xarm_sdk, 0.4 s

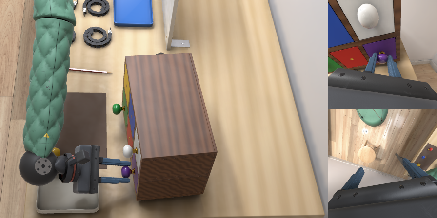R 541 48 400, 0 0 -100, 0 100 0, 110. L 986 469 72, 45 84 -31, 73 -54 -42, 29. Camera 1497 42 1222, -42 43 -80, 61 79 10
right.set_servo_cartesian([541.2, 47.6, 400.0, -179.9, -0.1, -180.0])
right.set_gripper_position(850)
left.set_servo_cartesian([985.8, 468.5, 71.9, -126.1, -58.6, 3.9])
left.set_gripper_position(227)

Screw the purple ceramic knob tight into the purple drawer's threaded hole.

right.set_servo_cartesian([541.2, 47.6, 399.7, -179.9, -0.1, -180.0])
left.set_servo_cartesian([987.3, 467.5, 72.0, -108.2, -7.7, -25.5])
left.set_gripper_position(182)
